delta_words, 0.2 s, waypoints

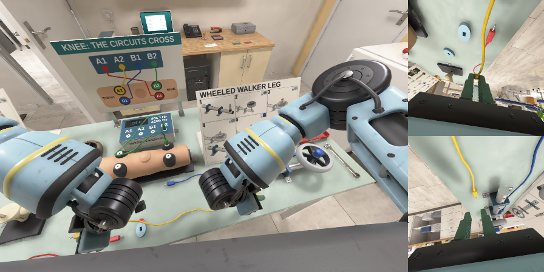R 175 481 165, 69 70 18, -25 -1 97, 23. L -308 450 52, -68 71 -16, 24 1 -97, 12. Base. Head -5 50. Camera 557, 0 77 64, 100 0 0

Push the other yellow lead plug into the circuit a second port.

R left 6 down 19 near 1 tipaway 0 L left 19 up 1 near 3 tipaway 0 close 12 B500500500
